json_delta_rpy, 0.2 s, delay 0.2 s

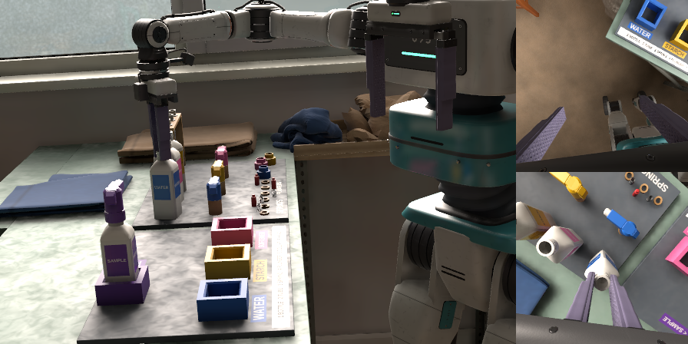R 416 -521 159, 0 0 -100, 12 99 0, 25. L 361 187 333, 0 0 -100, 0 -100 0, 128. Base. Camera 1236 1092 610, -53 -80 -27, -82 57 -6

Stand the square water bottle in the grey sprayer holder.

{"right": {"position": {"x": 0.1, "y": 1.8, "z": 15.0}, "grip": 0.15}}
